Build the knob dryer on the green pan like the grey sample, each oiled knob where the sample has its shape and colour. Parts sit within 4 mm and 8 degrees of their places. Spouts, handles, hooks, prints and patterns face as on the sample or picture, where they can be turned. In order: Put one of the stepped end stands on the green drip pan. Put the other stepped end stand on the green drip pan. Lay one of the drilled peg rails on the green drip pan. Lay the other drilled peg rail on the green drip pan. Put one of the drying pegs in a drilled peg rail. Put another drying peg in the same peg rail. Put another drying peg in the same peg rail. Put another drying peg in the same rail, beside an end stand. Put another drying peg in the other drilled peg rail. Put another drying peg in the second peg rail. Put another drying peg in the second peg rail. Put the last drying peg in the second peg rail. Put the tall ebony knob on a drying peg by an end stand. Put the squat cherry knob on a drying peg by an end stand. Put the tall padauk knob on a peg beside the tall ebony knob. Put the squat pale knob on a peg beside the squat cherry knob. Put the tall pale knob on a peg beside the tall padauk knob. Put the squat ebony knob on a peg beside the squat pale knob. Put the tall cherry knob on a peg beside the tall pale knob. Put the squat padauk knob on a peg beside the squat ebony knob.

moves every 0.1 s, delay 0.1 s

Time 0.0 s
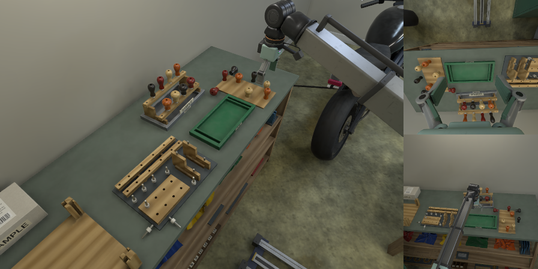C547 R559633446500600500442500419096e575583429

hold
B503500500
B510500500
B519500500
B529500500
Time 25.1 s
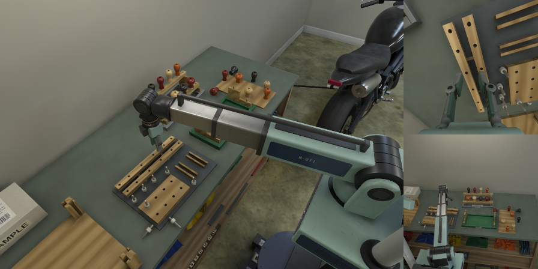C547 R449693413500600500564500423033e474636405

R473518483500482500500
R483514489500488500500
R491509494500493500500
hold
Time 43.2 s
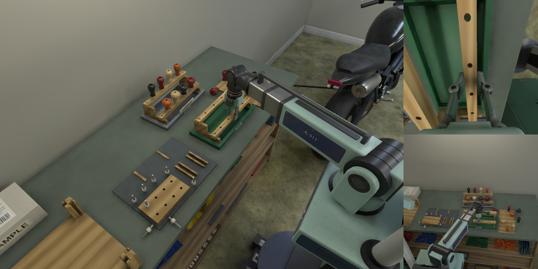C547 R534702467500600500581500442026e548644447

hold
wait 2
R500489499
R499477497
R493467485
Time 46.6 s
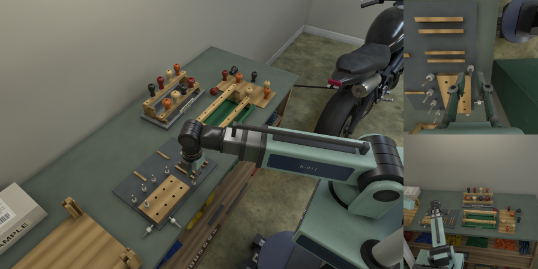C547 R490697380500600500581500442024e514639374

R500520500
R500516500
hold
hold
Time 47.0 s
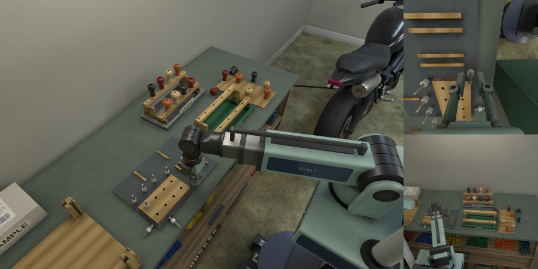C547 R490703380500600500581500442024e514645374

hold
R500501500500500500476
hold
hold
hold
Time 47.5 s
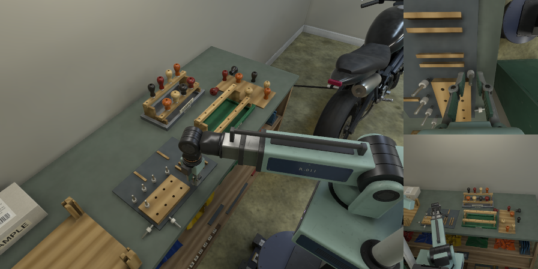C547 R490704380500600500581500442024e514646374

hold
hold
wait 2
R501489501
R502478505
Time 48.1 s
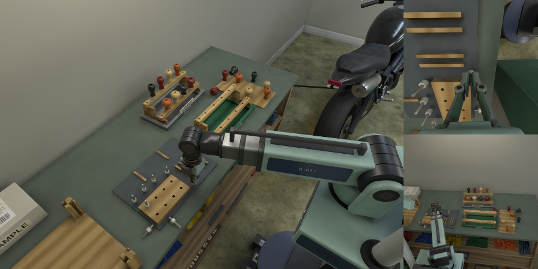C547 R490704380500600500581500442007e514646374

R506467518
R511462532
R517465547
R520470557
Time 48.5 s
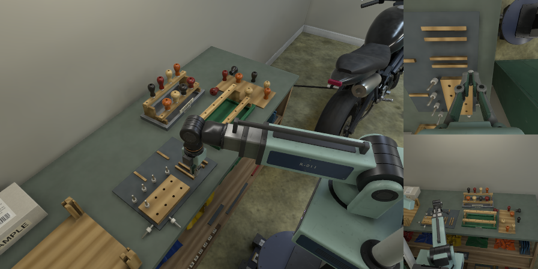C547 R492694386500600500581500442007e515639377

R522477563
R523482566
R524484567
R524486567
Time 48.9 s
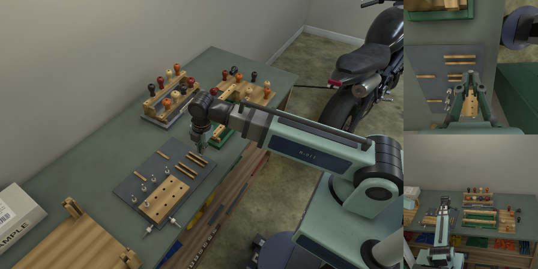C547 R500686408500600499581500442007e522631397

R524487568
R524487568
R524487568
R524488568
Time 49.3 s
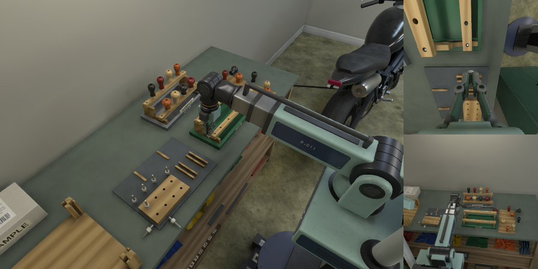C547 R506682427500600499581500442007e526628411

R524488568
R524487568
R524487568
R524487568
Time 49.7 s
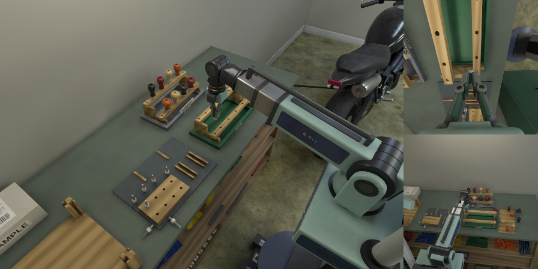C547 R514678448500600500581500442007e531625429

R524487568
R524488568
R524488568
R524489567
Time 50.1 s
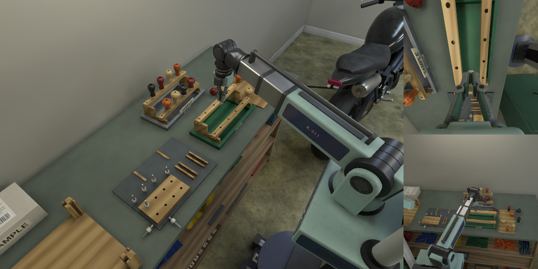C547 R521674470500600500581500442007e536621448

R524491567
R523494565
R520501556
R516508545
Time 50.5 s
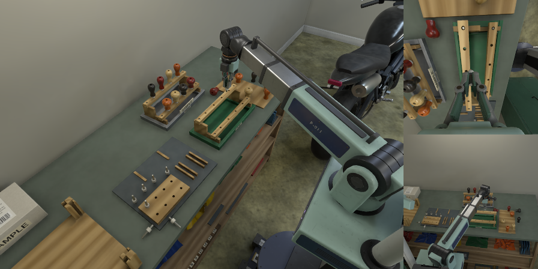C547 R529672491500600500581500442007e541618468

R510513529
R505514515
R502511506
hold
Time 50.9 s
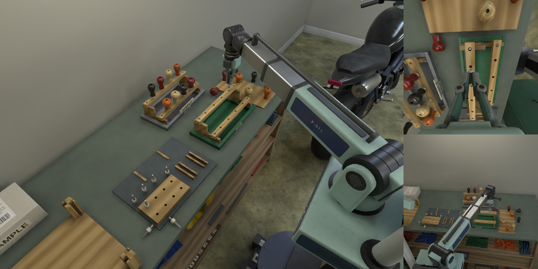C547 R532675500500600500581500442007e544621478

hold
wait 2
R500501500
R500503500
R500505500499500501500
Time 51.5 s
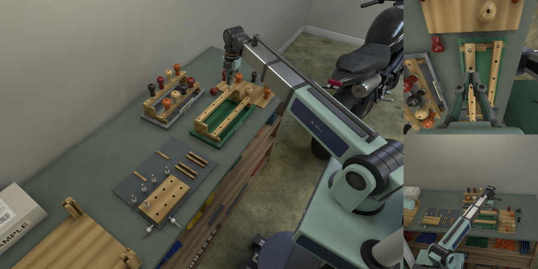C547 R532677500500600500581500442007e544622479

R500506500
R500507500
R500507500
R500507500
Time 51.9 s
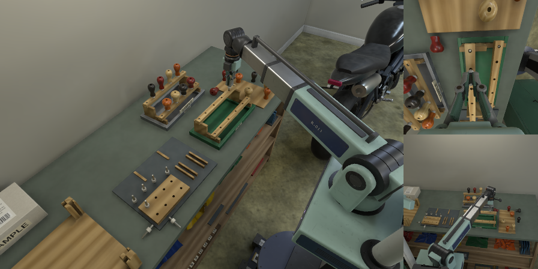C547 R532678500499600499581500442007e545624479

R500507500
R500507500
R500507500
R500507500
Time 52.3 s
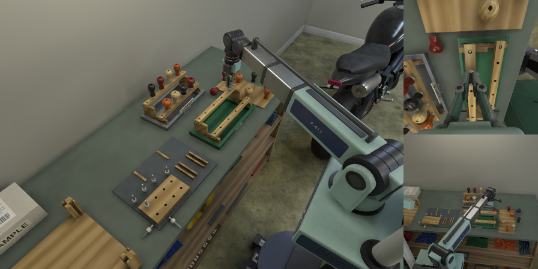C547 R532681500499600499581500442007e545626479

R500507500
R500506500
hold
hold
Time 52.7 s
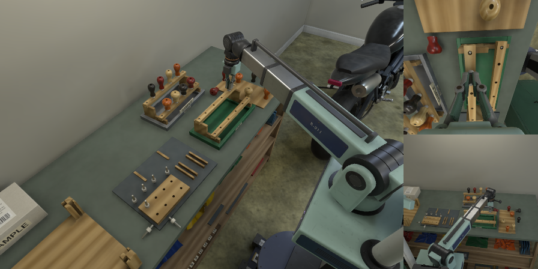C547 R532683500499600499581500442007e545628479

hold
R500501500500500500517
hold
hold
hold
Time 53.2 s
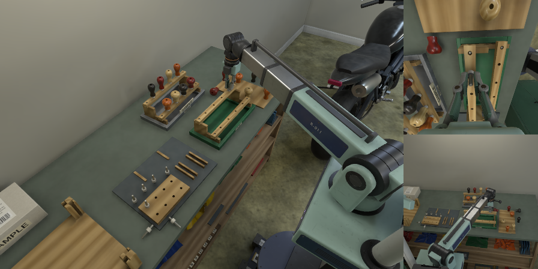C547 R532683500499600499581500442021e545628479

hold
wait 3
R500488500
R499476498
R494462490
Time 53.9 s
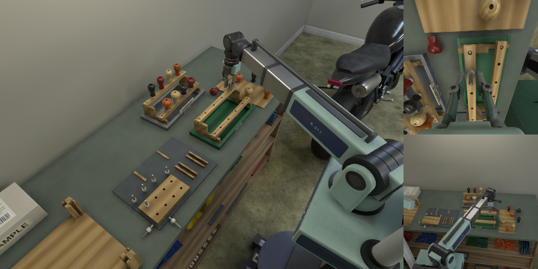C547 R532682500499600499581500442024e545627479

R487455479
R477462464
R469474452
R464491443
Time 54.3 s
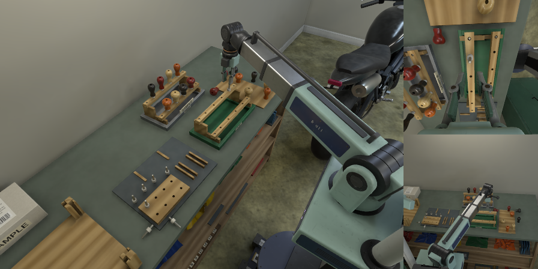C547 R527669493499600499581500442024e542617474

R462503440
R461510439500500500500
R461514439
R461516438
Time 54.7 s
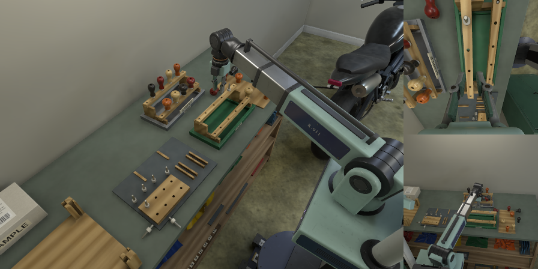C547 R515669475500600500581500442024e532616458

R461517438
R461517438
R461517439500500500500
R461517439
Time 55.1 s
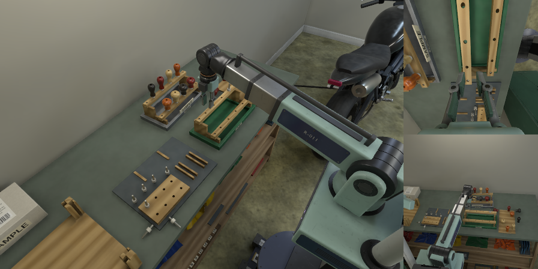C547 R503675455500600500581500442024e522620440

R461517439
R462517438
R462516438
R461516439
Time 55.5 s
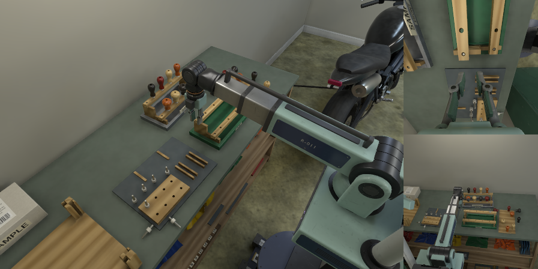C547 R491680436500600500581500442024e512625424

R461517439
R461517439
R461517439
R462517439
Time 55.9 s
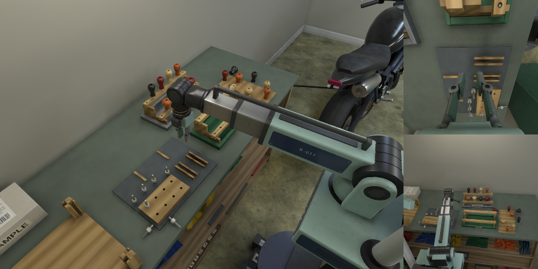C547 R478685417500600500581500442024e502630407

R463518441
R468517448
R473516458
R481514470
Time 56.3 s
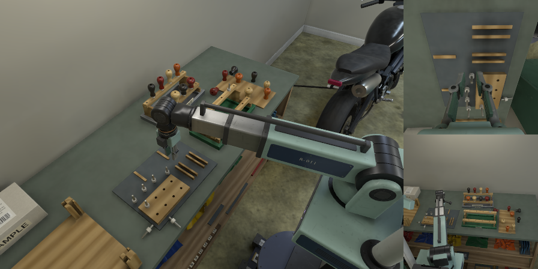C547 R467691399500600500581500442024e492634392

R488512480
R493507489
hold
hold
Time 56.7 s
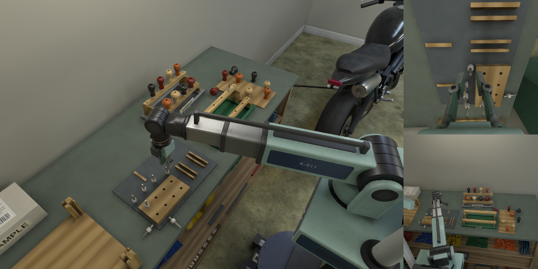C547 R463694392500600500581500442024e487637386

hold
hold
R500508500
R500516500
R500522500
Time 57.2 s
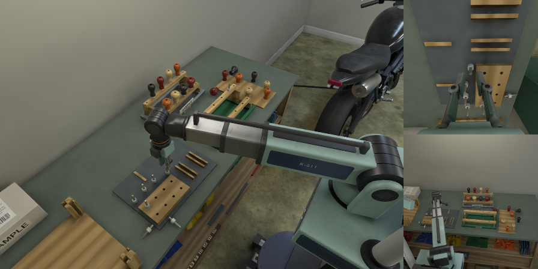C547 R463695392500600500581500442024e487638385

R500523500
R500519500
R500515500
R500510500
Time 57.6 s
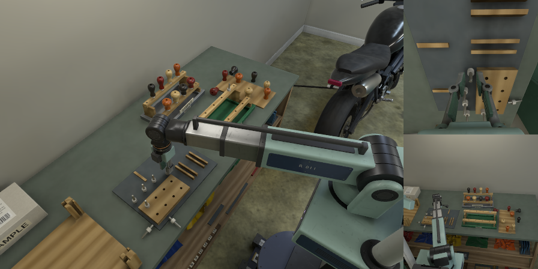C547 R463702392500600500581500442024e487644385

hold
hold
R500500500500500500476
hold
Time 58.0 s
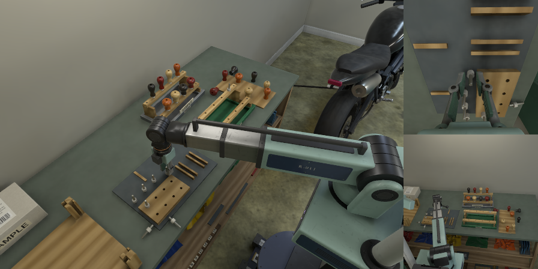C547 R463704392500600500581500442024e487646385

hold
hold
hold
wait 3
R500489500
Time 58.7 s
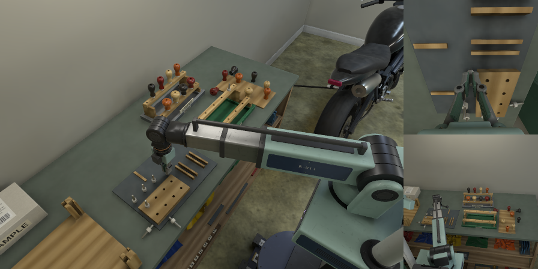C547 R463704392500600500581500442007e487646385

R501476502
R504458506
R508447513
R515443523
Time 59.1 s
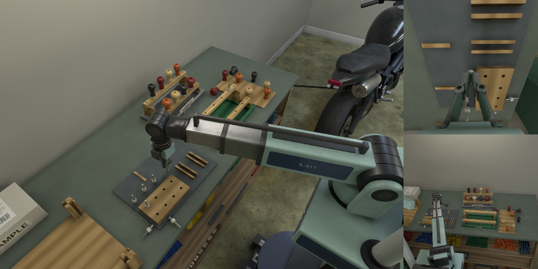C547 R463696393500600500581500442007e487641386

R522446534
R529456545
R534466553
R537478559
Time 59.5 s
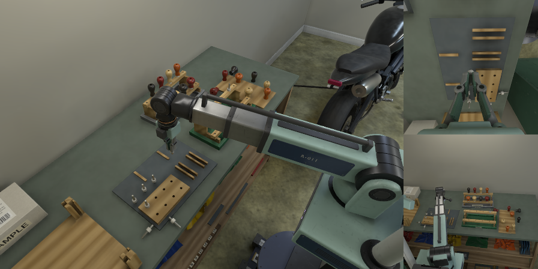C547 R470679404499600500581500442007e492626393

R539486562
R540491563
R540493563
R540493563
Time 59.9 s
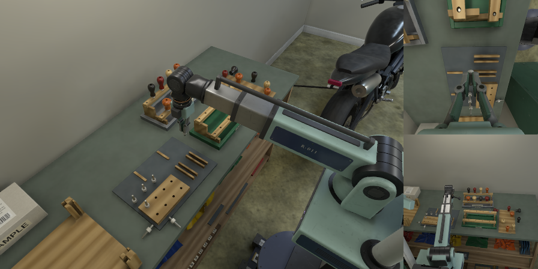C547 R482675423499600499582500442007e503621409

R540494563
R540494563
R540494563
R540494563
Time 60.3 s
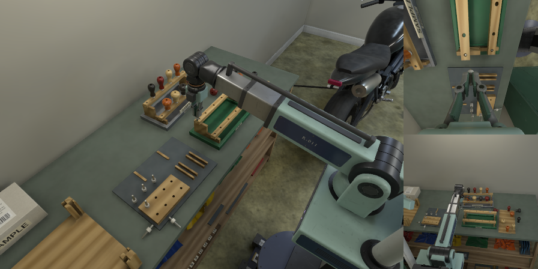C547 R495673443499600499582500442007e513620426

R540494563
R540495563
R540495563
R539498563
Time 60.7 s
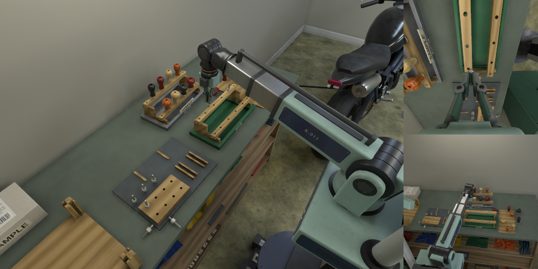C547 R507671463499600499581500442007e523618443

R538501561
R533507553
R527512542
R517515527
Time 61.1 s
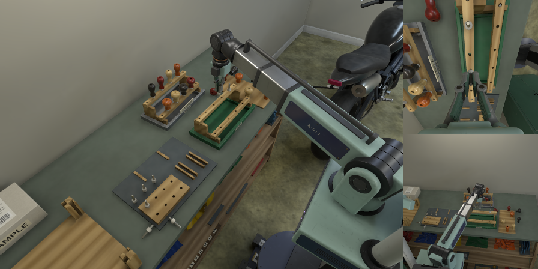C547 R519672481499600499581500442007e533618460

R509515514
R504511506
hold
R500503500
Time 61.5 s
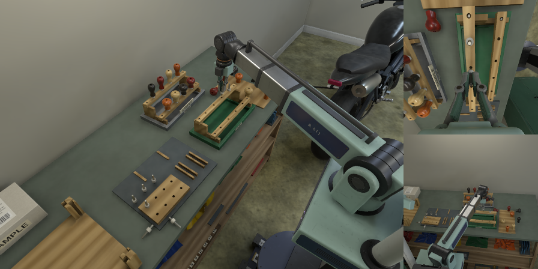C547 R522676487500600500582500442007e536622466

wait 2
R500500500
hold
R500502500
R500504500
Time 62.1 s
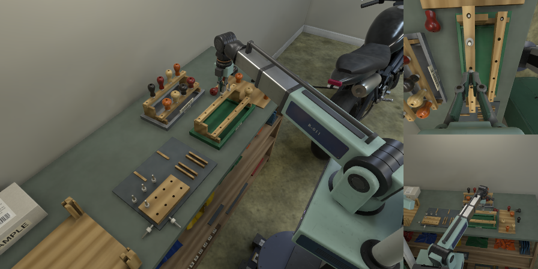C547 R522676487500600500581500442007e536622466

R500506500
R500507500499500500500
R500507500
R500507500
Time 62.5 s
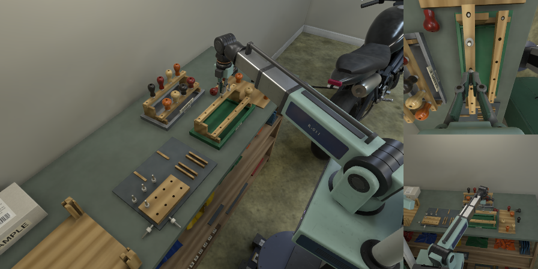C547 R522678487500600499581500442007e536624466

R500507500
R500507500
R500507500
R500507500
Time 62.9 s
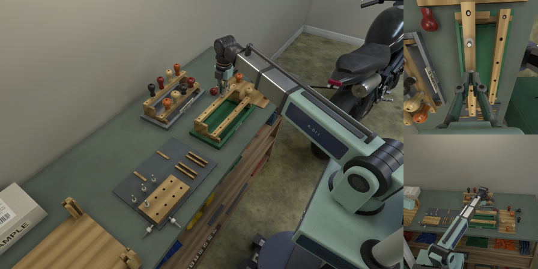C547 R522680487500600499581500442007e536625467

R500507500
R500506500
R500505500
hold
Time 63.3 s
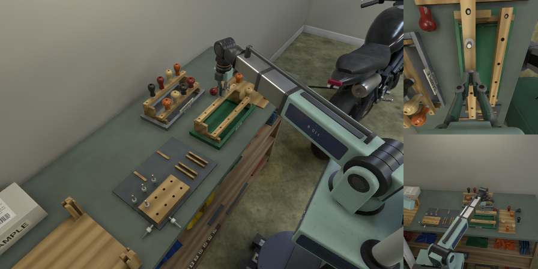C547 R522683487500600499581500442007e536627467

R500500500
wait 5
R500500500500500500517
hold
hold
hold
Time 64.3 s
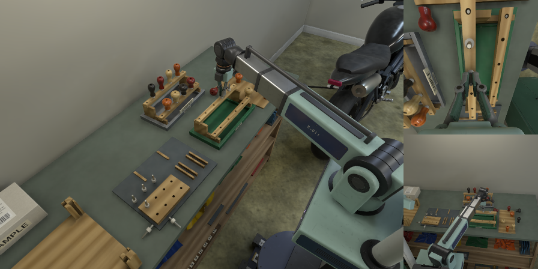C547 R522683487500600499581500442007e536628467

hold
hold
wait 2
R497491496
R493484490
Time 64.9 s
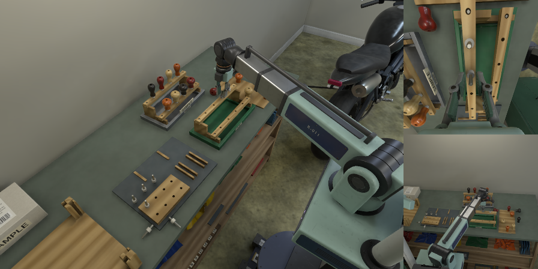C547 R522683487500600499581500442024e536628467

R483484475
R472490459
R464496447
R459500440
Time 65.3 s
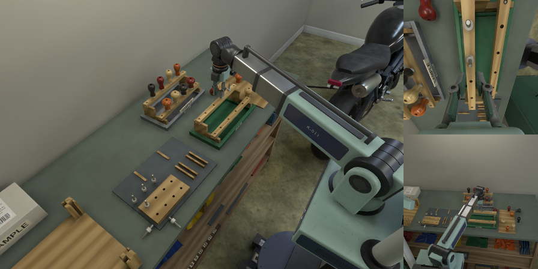C547 R516678478500600499582500442024e533624461

R458502438
R457503437
R457503437
R457503437
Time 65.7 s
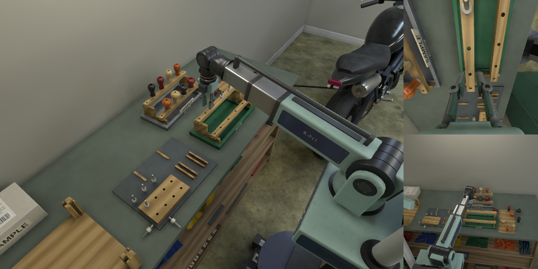C547 R503679459500600499581500442024e522624444

R457504437
R456504436
R456504436
R457504437
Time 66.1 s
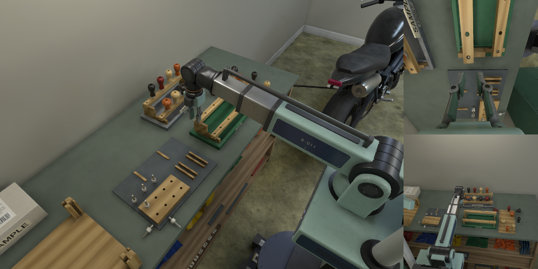C547 R489680439500600499581500442024e511625427

R457504437500500500500
R457504437
R457504437
R457504437
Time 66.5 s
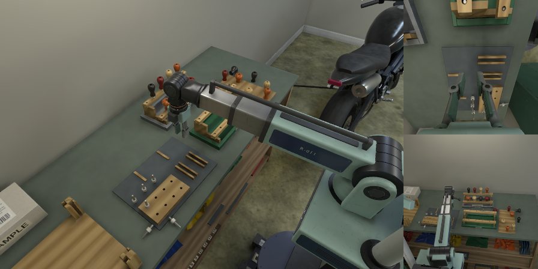C547 R475681419500600500581500442024e499626410

R457505437
R457507437
R458511438
R460517442
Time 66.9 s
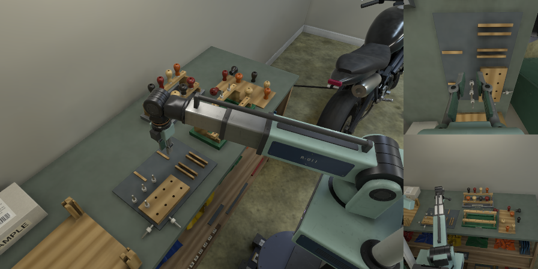C547 R462683399500600500581500442024e487628394

R468523452
R476527465
R486525478
R492521489500500501500
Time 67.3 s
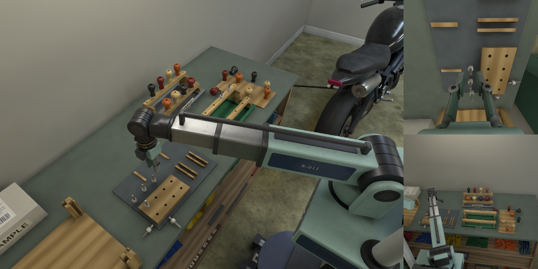C547 R452690385500600500581500442024e476633380

R496514495
hold
hold
hold
